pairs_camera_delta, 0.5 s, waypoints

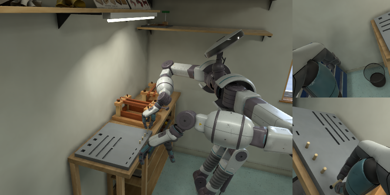R 11 223 1705, -8 93 36, -98 -1 -20, 0, tips 21 44 153, 25 69 155, 9 55 80. L 54 291 1044, -2 93 37, 100 1 2, 119, tips 22 14 152, 30 -130 154, 6 -130 154. Base. Camera 920, 2 -93 -37

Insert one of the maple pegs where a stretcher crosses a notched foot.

R: position x=-6 y=-55 z=+18 rotation rx=+0.2 ry=-4.7 rz=-1.9 grip=+1 thumb thumb_x=+1 thumb_y=+6 thumb_z=-2 index index_x=+1 index_y=-8 index_z=-3 middle middle_x=+0 middle_y=+0 middle_z=-1 | L: position x=+0 y=+0 z=+0 | base forward=+0 left=+0 turn_left=+0.0
